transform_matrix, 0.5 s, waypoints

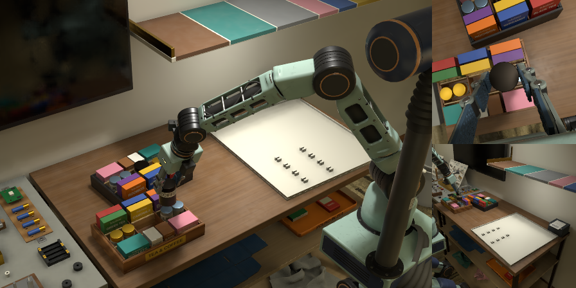R 461 404 160, 43 -1 -90, 1 -100 1, 48. Base. Camera -628 1072 1163, 66 -50 -56, -59 -81 3
matrix: 0.902 0.007 0.432 0.461 0.011 -1.000 -0.009 0.404 0.432 0.013 -0.902 0.160; gripper: 0.048
base: 0.000 0.000 0.000

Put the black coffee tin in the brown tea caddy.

matrix: 0.901 0.010 0.433 0.454 0.013 -1.000 -0.004 0.472 0.433 0.009 -0.901 0.130; gripper: 0.044
